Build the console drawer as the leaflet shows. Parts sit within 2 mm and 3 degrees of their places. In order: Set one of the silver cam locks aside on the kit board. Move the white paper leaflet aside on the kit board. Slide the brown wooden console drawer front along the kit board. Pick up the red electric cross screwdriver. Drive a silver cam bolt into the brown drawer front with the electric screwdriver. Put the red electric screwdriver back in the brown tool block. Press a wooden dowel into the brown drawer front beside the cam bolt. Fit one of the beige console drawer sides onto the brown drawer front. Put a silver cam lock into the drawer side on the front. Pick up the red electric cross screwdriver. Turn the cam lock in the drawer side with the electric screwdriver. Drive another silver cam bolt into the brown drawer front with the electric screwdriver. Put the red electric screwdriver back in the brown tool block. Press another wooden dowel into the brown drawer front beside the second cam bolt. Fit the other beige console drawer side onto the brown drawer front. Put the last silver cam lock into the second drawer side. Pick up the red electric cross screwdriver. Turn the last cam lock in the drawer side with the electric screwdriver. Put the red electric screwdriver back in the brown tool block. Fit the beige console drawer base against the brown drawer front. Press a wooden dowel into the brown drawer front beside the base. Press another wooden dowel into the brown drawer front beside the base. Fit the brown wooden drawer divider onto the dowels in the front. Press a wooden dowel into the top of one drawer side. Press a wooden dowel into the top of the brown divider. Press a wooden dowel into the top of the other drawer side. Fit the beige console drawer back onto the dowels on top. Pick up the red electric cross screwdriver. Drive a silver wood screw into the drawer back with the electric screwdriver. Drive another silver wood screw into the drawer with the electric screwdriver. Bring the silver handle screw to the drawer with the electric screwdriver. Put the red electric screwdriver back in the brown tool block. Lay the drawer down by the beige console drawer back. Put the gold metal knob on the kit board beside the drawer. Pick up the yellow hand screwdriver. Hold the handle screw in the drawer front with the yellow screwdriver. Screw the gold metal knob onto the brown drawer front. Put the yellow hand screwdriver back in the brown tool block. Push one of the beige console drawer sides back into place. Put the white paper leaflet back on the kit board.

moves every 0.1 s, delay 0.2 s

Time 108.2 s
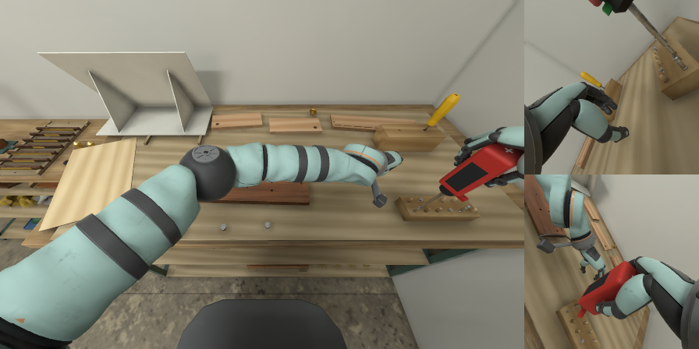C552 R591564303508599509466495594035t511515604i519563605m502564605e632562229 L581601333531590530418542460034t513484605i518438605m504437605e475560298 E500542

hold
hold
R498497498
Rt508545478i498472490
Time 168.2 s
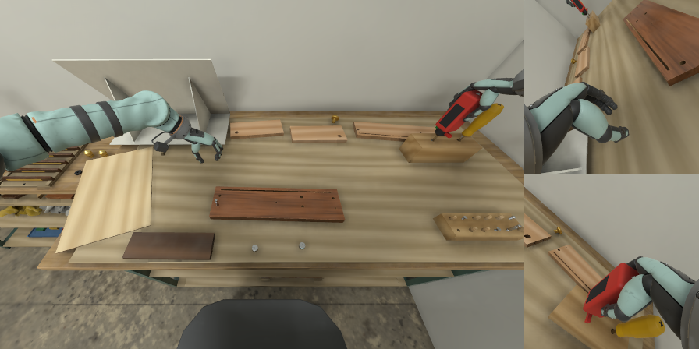C552 R634576365489599504499496600035t502516603i516562605m505565605e621551272 L455609353498600495405496469034t513484605i518438605m504437605e392548292 E500542

hold
hold
hold
Rt512544481m501481493
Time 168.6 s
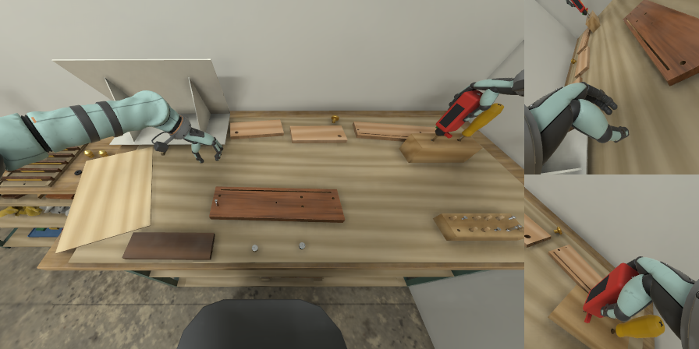C552 R634576365488599504499496600035t502516603i515562605m503565605e621551272 L455609353498600495405496469034t513484605i518438605m504437605e392548291 E500542

Rt505523495i501486497m501490498
Rt500500499i500501500m500500501
Rt500499500m500501500
Rt500499500i499501500m500501500
Rt500499500i499501500m500501499
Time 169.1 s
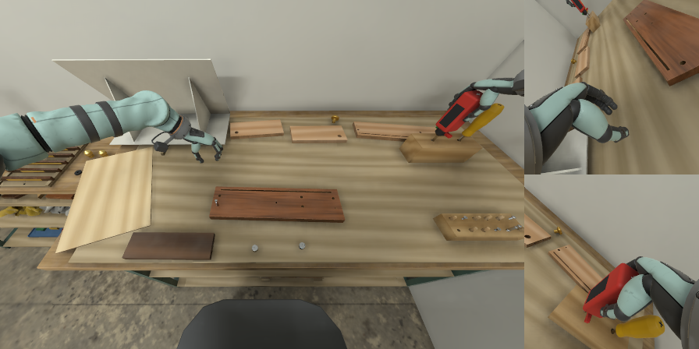C552 R634576365488599504499496600037t502515603i516563605m503565606e621551272 L455609353498600495405496469034t513484605i518438605m504437605e392548291 E500542

Rt500498500i500502500m500503500
Rt505490500i501509500m500509499
Rt508487501i502517500m500514500
Rt508490501i502515500m501510500
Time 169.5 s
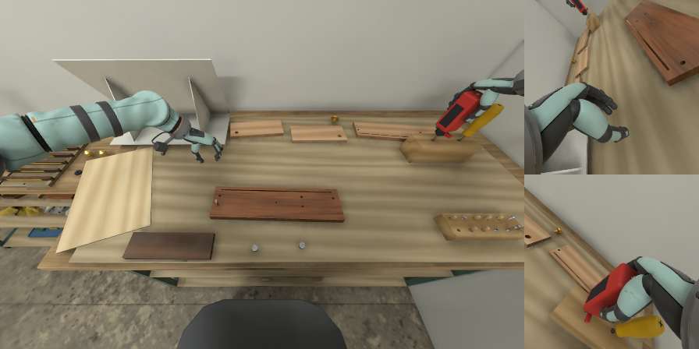C552 R634576365488599504500496600043t502512603i515566605m503569606e621551272 L455609353498600495405496469034t513484605i518438605m504437605e392548292 E500542

Rt506495501i502506500m501504500
R499499499t503499501i501498500m501498500
Rt502501500i500495500m500497500
Ri500497500
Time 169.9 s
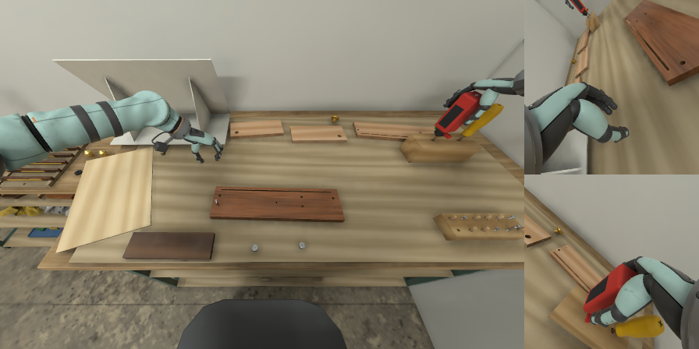C552 R634576365489599504500496600067t511501604i517581605m503580605e621551272 L455609353498600495405497469034t513484605i518438605m504437605e392548292 E500542

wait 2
R499495498
R498485499
R498472499
R498461498
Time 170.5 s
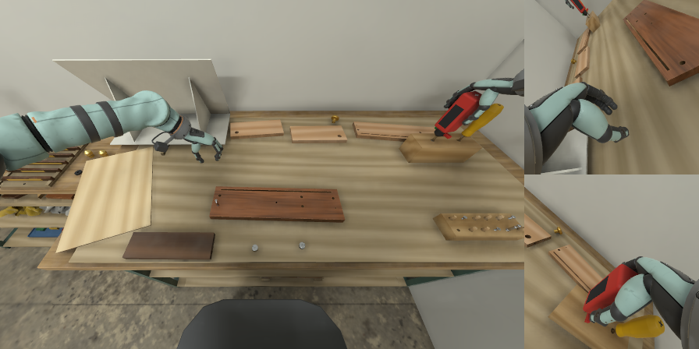C552 R634575365489599504500496600062t512502604i518577605m503577606e621551272 L455609353498600495405496469034t513484605i518438605m504437605e392548292 E500542

R496458496500499500500t501504500i500498500m500497500
R490475488499493501500t501510500i500492500m500492500
R484498479499486502500t500513500i500489500m500488500
R485517469500485503500t500512500i500489500m500488500
